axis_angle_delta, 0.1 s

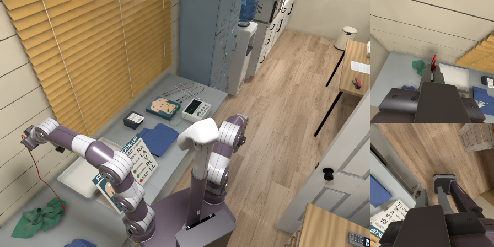R 228 -425 1179, 3 -3 -100, -98 -21 -2, 28. L 444 485 1468, 58 45 -67, 60 -80 -2, 10. Base. Camera -417 270 2253, 61 -36 -70, -47 -88 4

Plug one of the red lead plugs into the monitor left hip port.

right position: 0.0 0.0 0.0
left position: 0.0 0.0 0.0; gripper: 0.0
